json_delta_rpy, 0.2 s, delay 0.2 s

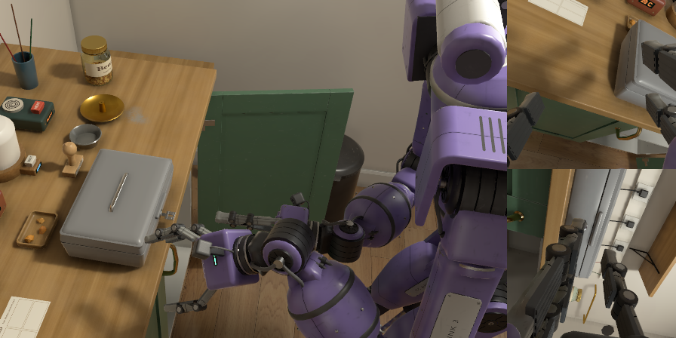R 440 53 430, 100 -2 0, 1 5 100, 26. L 517 239 504, 80 -8 -59, 30 -80 52, 107. Camera 353 826 1377, 4 -70 -71, -99 -12 7

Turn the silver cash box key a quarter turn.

{}
